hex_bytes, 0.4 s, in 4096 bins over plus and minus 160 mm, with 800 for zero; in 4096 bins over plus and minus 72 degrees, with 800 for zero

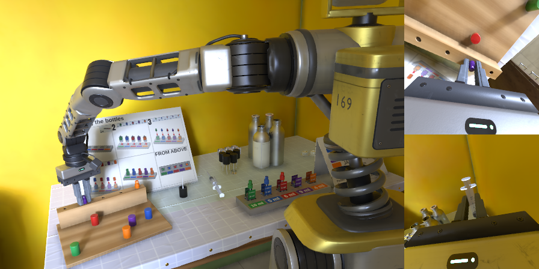R 536 248 1137, -11 2 99, 99 0 11, 15. L -380 466 827, 0 100 0, -70 0 -71, 15. Base. Camera 1293, -1 31 95, 100 4 0

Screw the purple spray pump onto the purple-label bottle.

800800800800800800FFF8147D9584800800800ECF800800800
